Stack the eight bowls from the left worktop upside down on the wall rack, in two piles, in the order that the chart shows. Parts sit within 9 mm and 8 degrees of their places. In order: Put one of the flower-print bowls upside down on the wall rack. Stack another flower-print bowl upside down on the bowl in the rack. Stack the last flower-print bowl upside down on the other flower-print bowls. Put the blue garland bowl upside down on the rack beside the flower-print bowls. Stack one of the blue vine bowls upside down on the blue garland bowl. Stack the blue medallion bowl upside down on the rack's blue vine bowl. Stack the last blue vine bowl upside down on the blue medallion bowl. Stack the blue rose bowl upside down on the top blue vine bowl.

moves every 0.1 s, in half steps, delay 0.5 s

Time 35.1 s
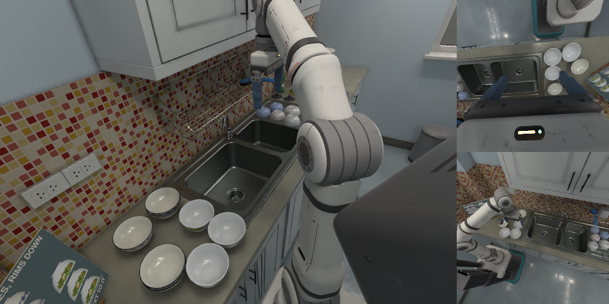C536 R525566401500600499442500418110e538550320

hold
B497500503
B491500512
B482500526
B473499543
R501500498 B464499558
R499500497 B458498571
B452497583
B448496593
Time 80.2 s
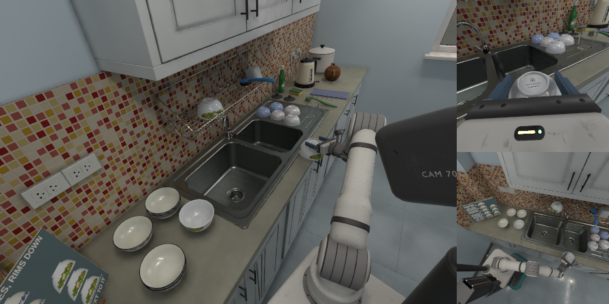C536 R605682512455522587589502545090e603599406

hold
hold
R500500500
R500494500
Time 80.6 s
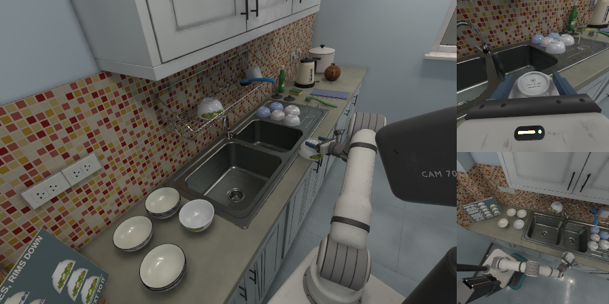C536 R605682512455522587589502545074e603599406

R497486501
R493472501
R488466502
R488468502
R490476502
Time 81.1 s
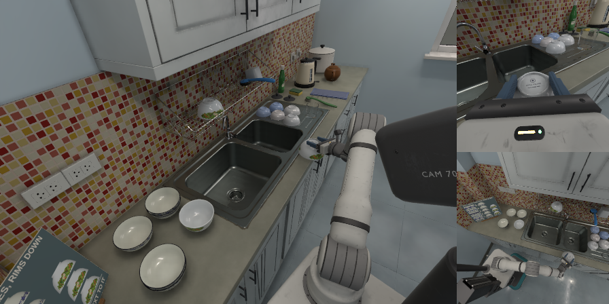C536 R605682512455522587589503545066e603599406

R496488500
R498494499502500501500
hold
R500498500
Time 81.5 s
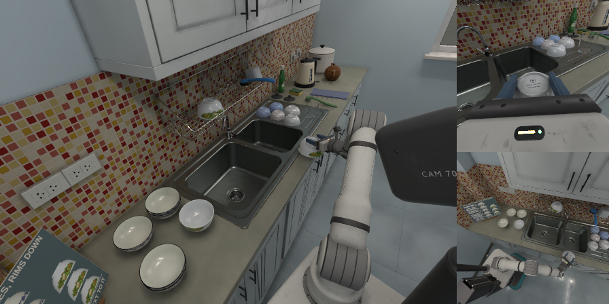C536 R603676513455522587589502545066e601595404

R498496499
R491482501
R478460500500498500500
R460436498500496500500
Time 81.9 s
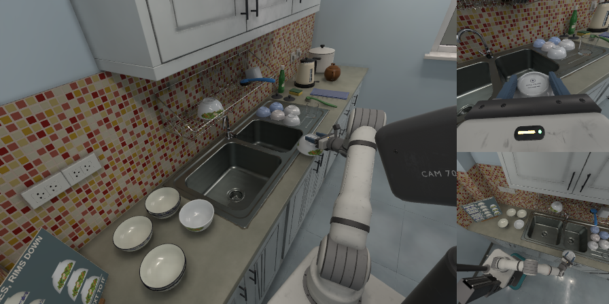C536 R602675513455521587589502545066e601594404

R442420497500492500500
R423406498500488500500
R408400498498484499500
R399396496498482499500
R398398496498484499500
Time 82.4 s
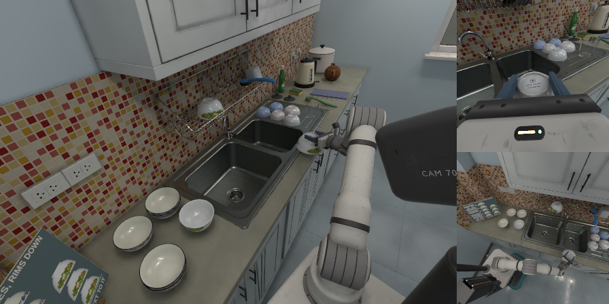C536 R599669513455522586589502546066e597589402

R397400497498484499500
R395402497499486497500
R395404497499486497500
R394404494499488497500
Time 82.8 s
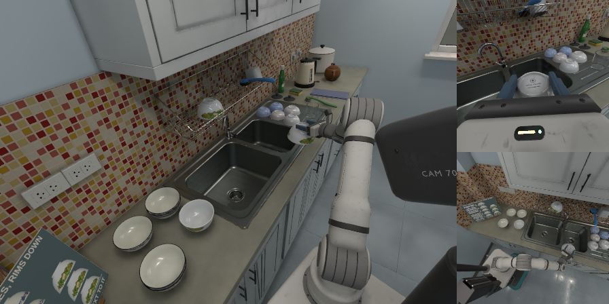C536 R582650512447523582584503554066e587577394

R393408496501488498500
R389412496503488499500
R384418496500488500500
R380424497500486500500
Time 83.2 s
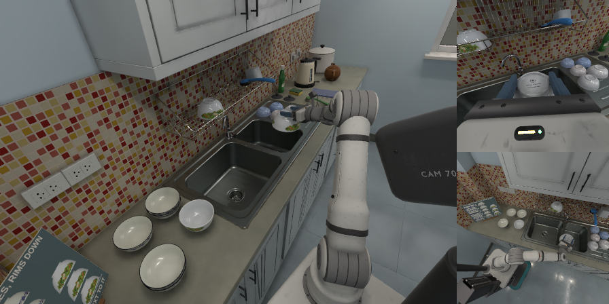C536 R560629512439525575578502563066e577569387

R374434499503486499500
R371446502503484499500
R365456506500484500500
R365464512500486500500
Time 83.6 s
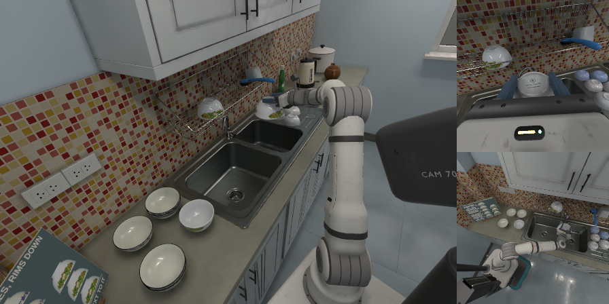C536 R536610511433526569572501569066e568565382

R367474526500488500500
R373484537502490501500
R389500546
R406516547
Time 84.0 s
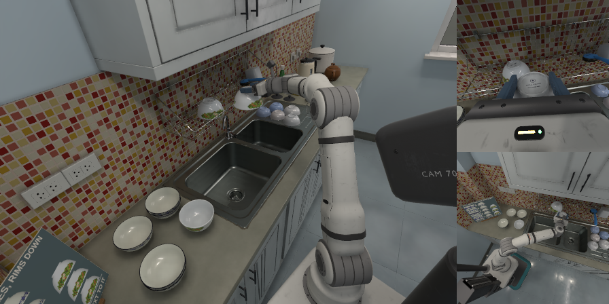C536 R509597511426526562564500577066e559567384

R434538537
R460558527
R484564513
R498560506
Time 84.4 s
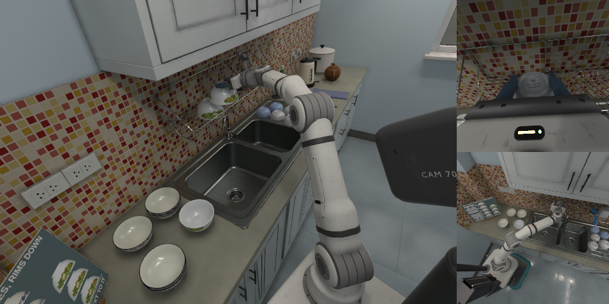C536 R481593517421527556558500582066e548577396

R502546501
R503534499
R503518499
hold
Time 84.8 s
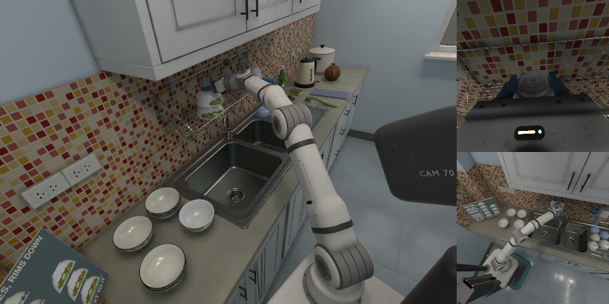C536 R468602524421526556558500582066e542586403

hold
R502502501500500500518
hold
hold
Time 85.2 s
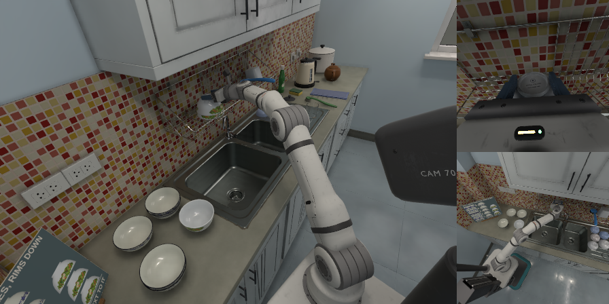C536 R468611525421526556558500582066e542587403

hold
hold
hold
R507494494
R520488484
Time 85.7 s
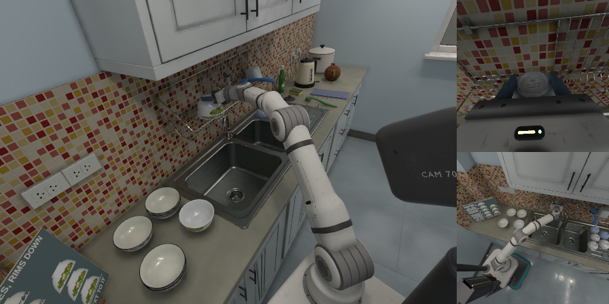C536 R468612525421526556558500582078e542587403

R533478464499498497500
R542472442499494491500
R531476411498486480500
R511490383495478465500
R493506369492472453460
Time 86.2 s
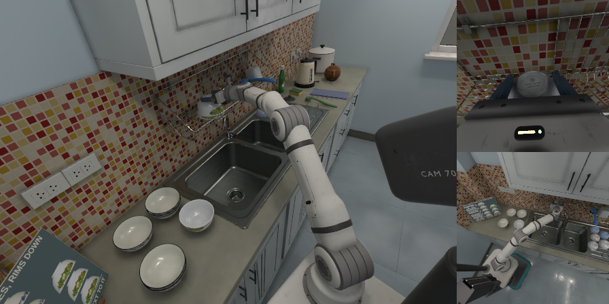C536 R469611524421526556558500582084e543585402

R487520366490472446460
R489532372490474441460
R494538376489476439500
R493542379487478438460
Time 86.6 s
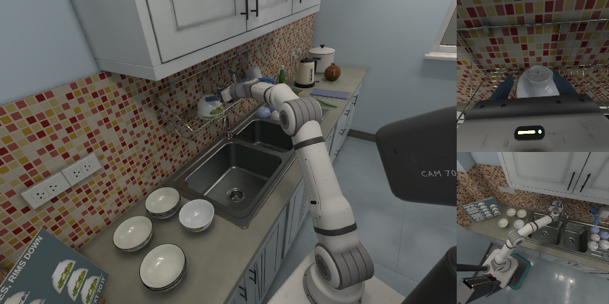C536 R476606510421534550552495585084e548572389

R487548383485478437461
R475556385484478436500
R462564390483478438500
R452568399480476439500
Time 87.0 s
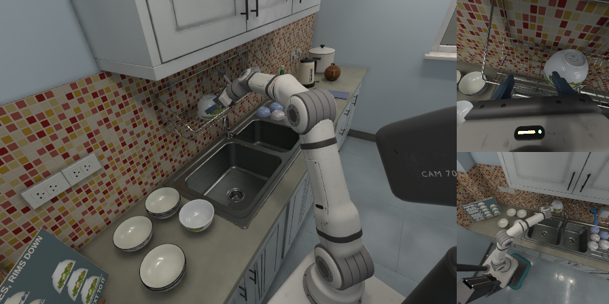C536 R474611482432566533530484594071e547563375

R445572409479474441500
R442576421481474442500
R442578432484474441500
R444580442484476441500
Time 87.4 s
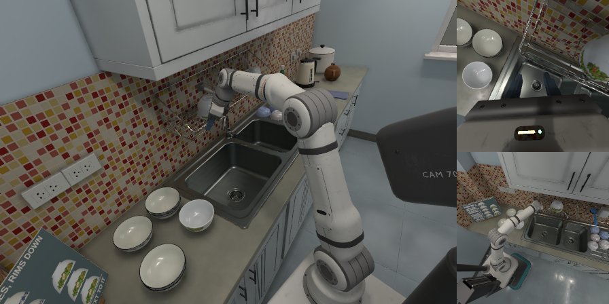C536 R471621457464592516507486599035e539562369

R447586445486476440500
R457588449489478443500
R467590449493484451500
R482586460496488464500
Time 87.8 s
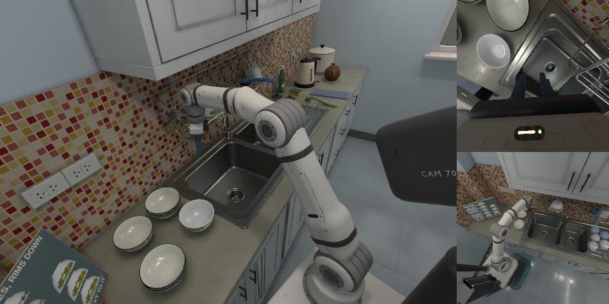C536 R460637439505600500486500599027e519573373

R496576468498492475500
R504560476497496486500
R509546484499498493500
R508530492
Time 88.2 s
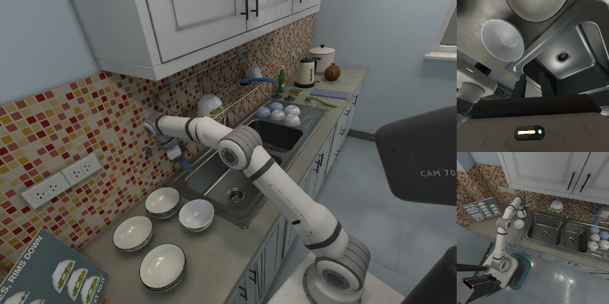C536 R449655428546589496473518595027e496595376

hold
hold
hold
hold
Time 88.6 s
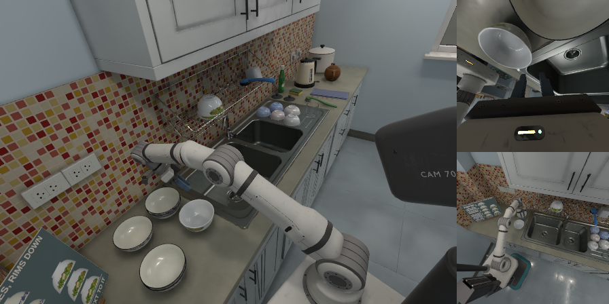C536 R448670421560580497472525593027e490602375

R504520495
R508538492
R513548490
R515548491
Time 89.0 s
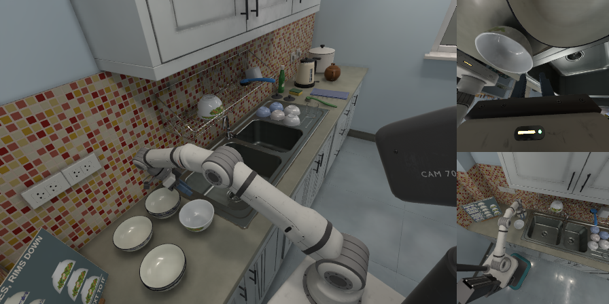C536 R449672421561579497472525593027e490602375

R514542493
R509534493
R506522496
R503514497
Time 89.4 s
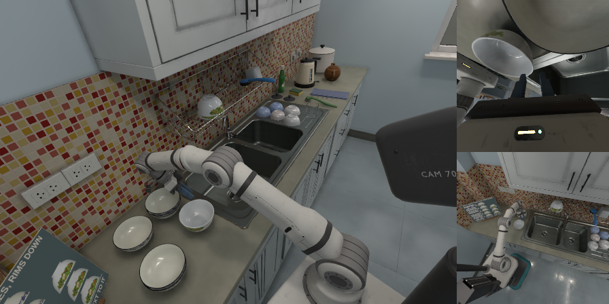C536 R451679419561579497472525593027e490602375

R503506499
hold
hold
R500498500500500500472
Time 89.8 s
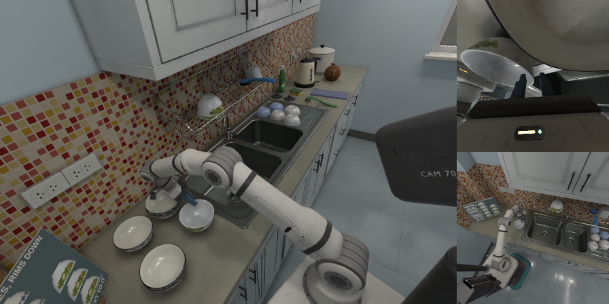C536 R453686418561579497472525593027e490602375

hold
R500500500
hold
hold
hold
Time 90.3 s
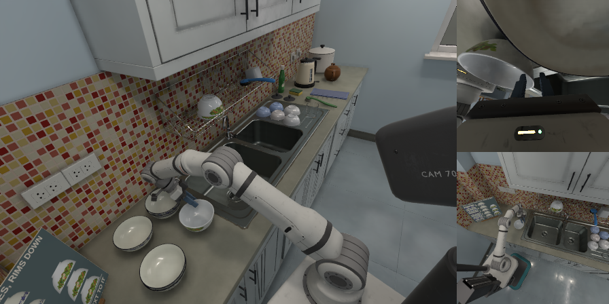C536 R453687418561579497472525593027e490602375

hold
hold
R500498500
R502492501
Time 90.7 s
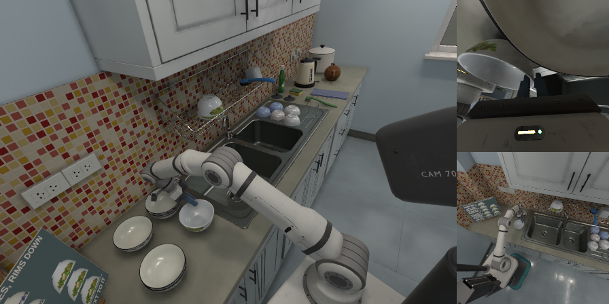C536 R453687418561579497472525593005e490602375

R502480501
R500466500
R501458498
R501460498
R501468498
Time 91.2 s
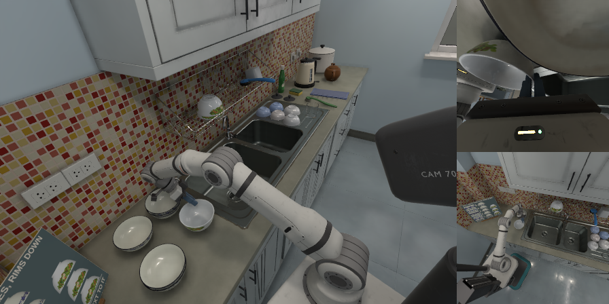C536 R453687418561579497472524593004e490602375

R500482500
hold
hold
R501498498498500499500
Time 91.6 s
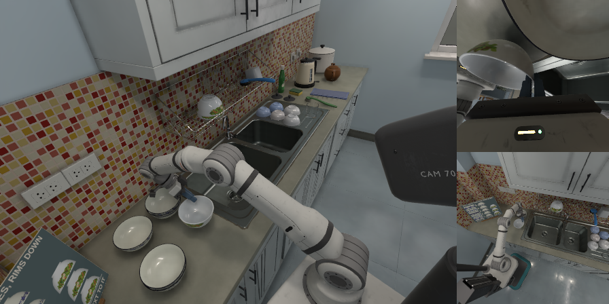C536 R453679418561580497472524593004e492598374

R500496500
R505482504497500503500
R512468512493500510500
R530456526486502522500
R547456537478504536500
R564460549473504547500
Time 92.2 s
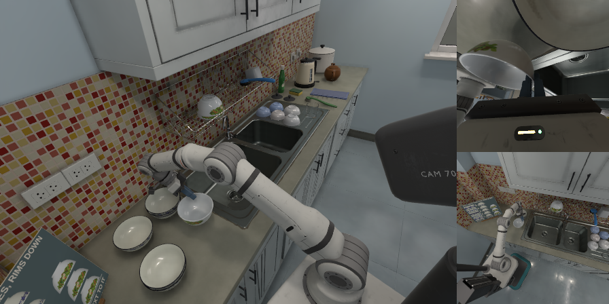C536 R453677418561579497472525593004e492598374

R575466554474506556500
R582472557480508561500
R587476561486512564500
R594480564493514562500
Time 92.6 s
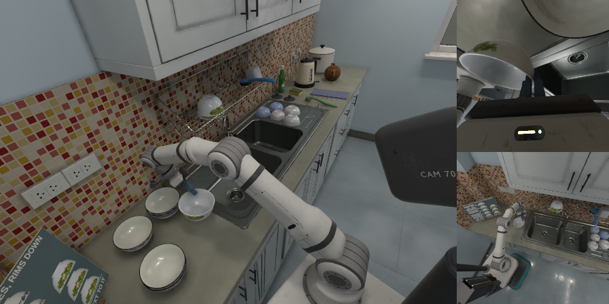C536 R457671422551585491470528591004e502588377

R599484568498516560500
R604490568503518555500
R606496567504520552500
R608506568506520546500
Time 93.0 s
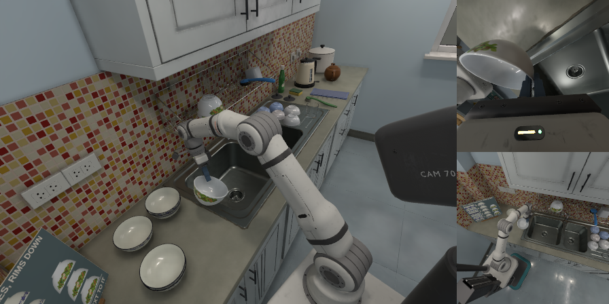C536 R473665433511596474462528588004e526574381

R609512566507518544500
R609518566507518544500
R609520566509518545500
R609522566511518546500
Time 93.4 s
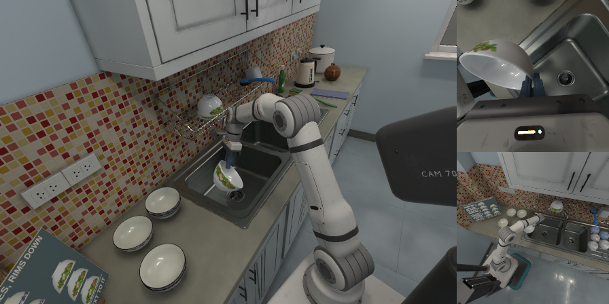C536 R494662448466591476465512593004e547568384

R609522566515520546500
R610520569519522547500
R612518569523524549500
R614516570527528549500
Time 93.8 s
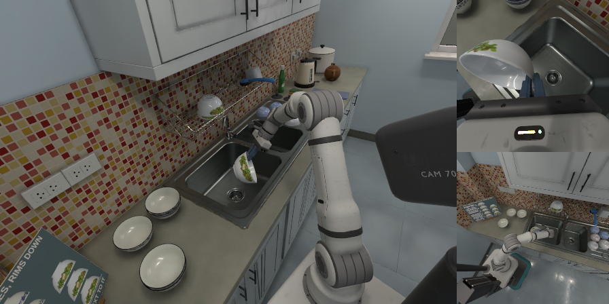C536 R518665462435575487478497597004e563572392

R615514571531530546500
R617510567533532545500
R620508564536536544500
R618504561537538542500
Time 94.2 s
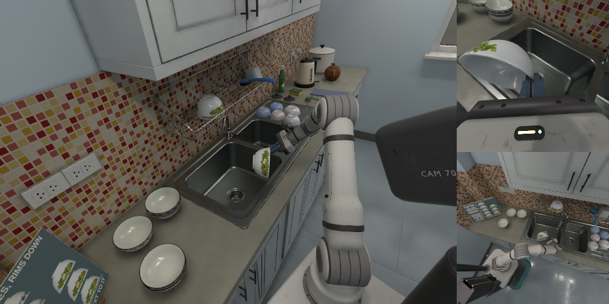C536 R541670476413549507497480598004e581584403

R615502557537540540500
R613500552536540537500
R610496547536542537500
R606494541536542537500
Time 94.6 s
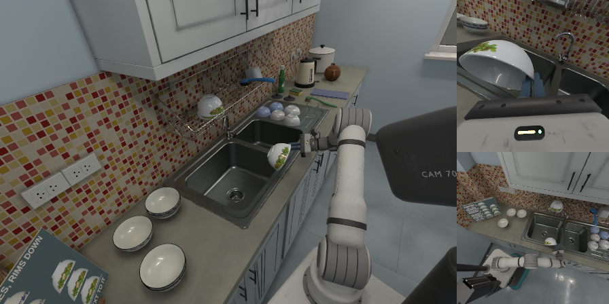C536 R566673491407513535528463588004e598601410

R600498536536542537500
R594506529538542538500
R586512522538540538500
R571526513536536537500
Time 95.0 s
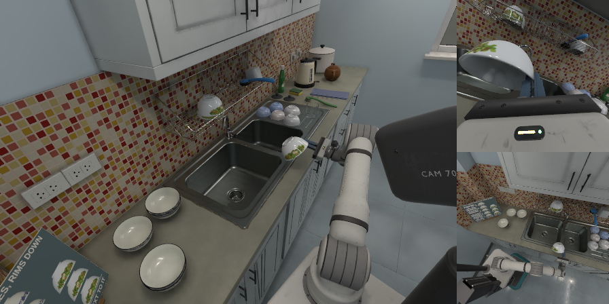C536 R591673503423476559562454563004e609620414

R554540506533532534500
R530556502525524528500
R510562502517514520500
R495554502511506511500
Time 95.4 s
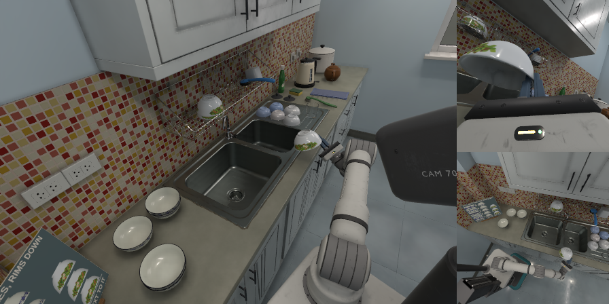C536 R613674510454441567588462527004e611641418

R488540502506502507500
R491520501
hold
hold
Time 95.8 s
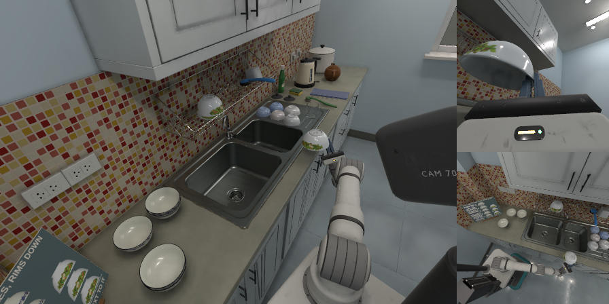C536 R624684511483421559598479500004e607664419

hold
hold
hold
R499508502
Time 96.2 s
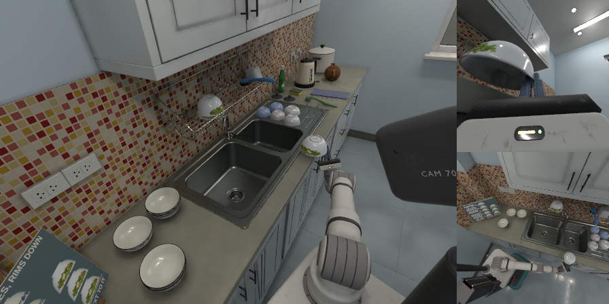C536 R623692511487418556598483497004e604673419

R497518503
R494524504502500501500
R494520504
R497516503
R497510501501500498517
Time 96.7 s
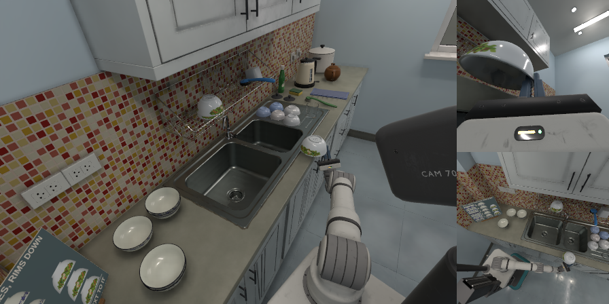C536 R623692511487418556598483497004e604673419

hold
R500500500
hold
hold
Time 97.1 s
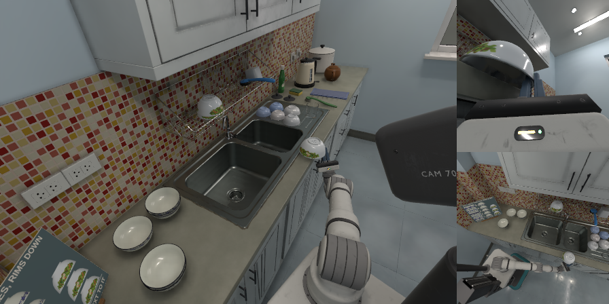C536 R622697512487418555598482497004e603681417

hold
R501502498
R502514496
R506528492
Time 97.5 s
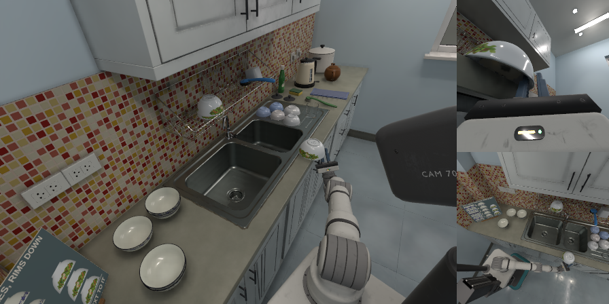C536 R622697512486418555598481497021e602683416

R515542485497500501500
R526546479492498499500
R546534474482492497500
R560514471470486494500
R551486467461480494500
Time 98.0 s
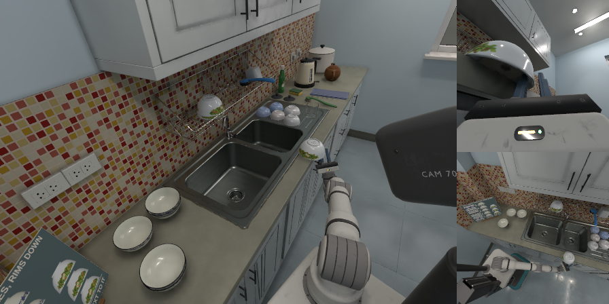C536 R622700511486418555598482497021e602687415

R529470462457476495540
R503452462451472497540
R482438460444468498540
R458422467438470498540
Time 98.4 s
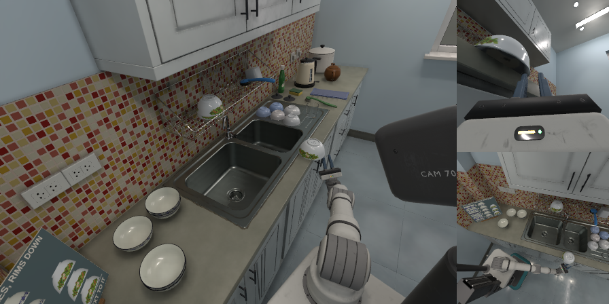C536 R629708507483424562598480503021e611683412

R442416478435474494540
R433420489437482490539
R434430498437490489500
R439446511448498489500
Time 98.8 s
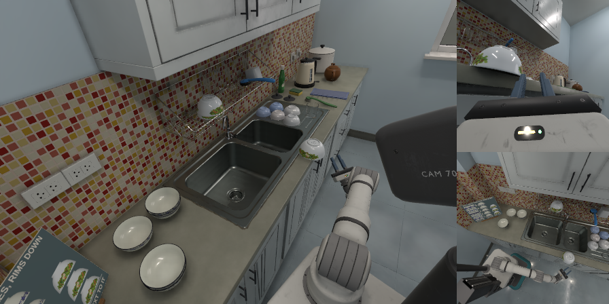C536 R634701499468448579595483527037e624647410

R447460523462502488500
R461480531477502492500
R472490529488502497500
R487498521
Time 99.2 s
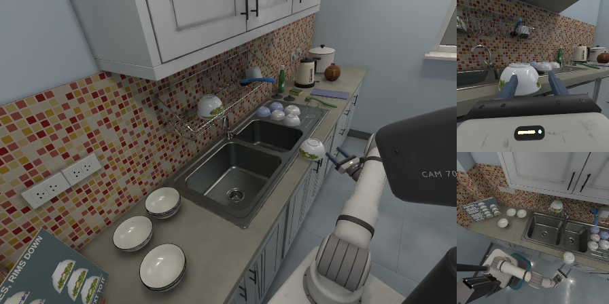C536 R622684494454489588589497546073e618607402

hold
hold
R493506512
R486512529
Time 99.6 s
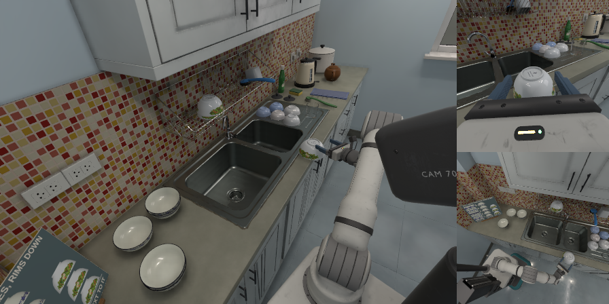C536 R612677499455514588589502545090e608594400

R479516539
R479516539
R483514534
R486514527
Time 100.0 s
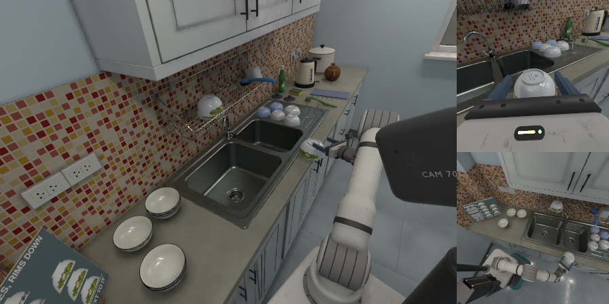C536 R611677501455515588589503545090e608595401

R492508518
R494504508
R497502503
hold
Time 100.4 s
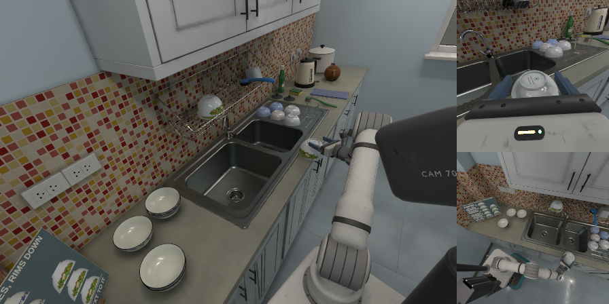C536 R607680509455515588589503545090e605600406

hold
R500498500500500500464
hold
hold
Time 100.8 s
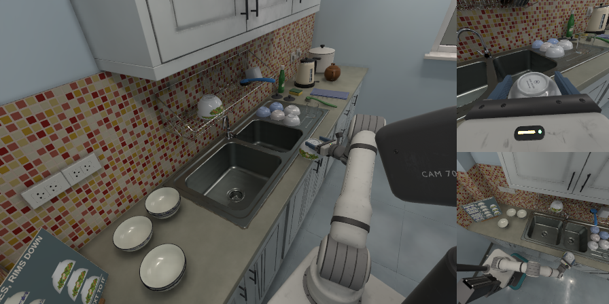C536 R605682512455515588589503545090e604601407

hold
hold
hold
hold
hold
